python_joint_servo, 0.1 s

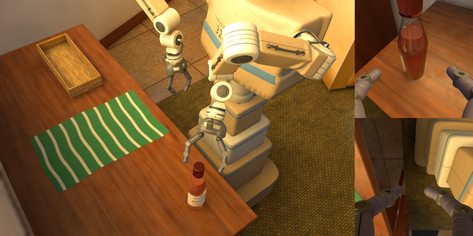R joints 110 16 -121 131 -45 -7 18, 262 -91 59, 0 26 -96, -100 0 0, 31, tips 0 -24 146, 0 24 146. L joints 122 -12 -141 126 -79 -17 -11, 428 273 142, 63 49 -60, 61 -79 0, 99, tips 0 58 146, 0 -58 147. Torso joints 521. Base. Camera 806 673 1059, -35 -51 -78, -82 57 0
right.servo_j([1.915, 0.274, -2.112, 2.285, -0.778, -0.126, 0.320])
right.gripper.move(0.031)
right.move_thumb(0.000, -0.024, 0.146)
right.move_index(0.000, 0.024, 0.146)
left.servo_j([2.127, -0.217, -2.457, 2.201, -1.379, -0.293, -0.193])
left.gripper.move(0.099)
left.move_thumb(0.000, 0.058, 0.146)
left.move_index(0.000, -0.058, 0.147)
torso.move(0.521)
base.move(0.000, 0.000, 0.000)

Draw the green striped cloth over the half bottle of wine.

right.servo_j([1.915, 0.275, -2.113, 2.284, -0.778, -0.124, 0.319])
right.gripper.move(0.032)
right.move_thumb(0.000, -0.024, 0.145)
right.move_index(0.000, 0.024, 0.147)
left.servo_j([2.056, -0.164, -2.535, 2.105, -1.339, -0.381, -0.290])
left.gripper.move(0.074)
left.move_thumb(0.000, 0.045, 0.146)
left.move_index(0.000, -0.045, 0.147)
